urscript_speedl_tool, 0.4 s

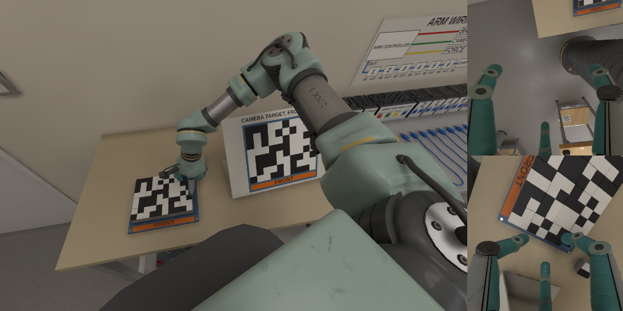R -150 585 363, -18 98 -2, -18 -1 98, 60, tips 0 -38 147, 33 19 146, -33 19 146. L -498 262 7, 0 100 0, 86 0 52, 142, tips 0 82 147, 71 -41 147, -71 -41 147. Base. Head -31 50. Camera 669, 0 77 64, 100 0 0

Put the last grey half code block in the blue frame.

speedl(in_tool([-0.038, 0.197, 0.016, 0.02, -0.29, 0.06]), a=5) # right
rq_move(147) # right
set_thumb([0.000, 0.000, 0.000]) # right
set_index([0.000, 0.000, 0.000]) # right
set_middle([0.000, 0.000, 0.000]) # right
speedl(in_tool([0.001, 0.000, 0.000, 0.00, 0.00, 0.00]), a=5) # left
rq_move(0) # left
set_thumb([0.000, 0.000, 0.000]) # left
set_index([0.000, 0.000, 0.000]) # left
set_middle([0.000, 0.000, 0.000]) # left
set_base([0.000, 0.000, 0.000])
set_head([0.00, 0.00])
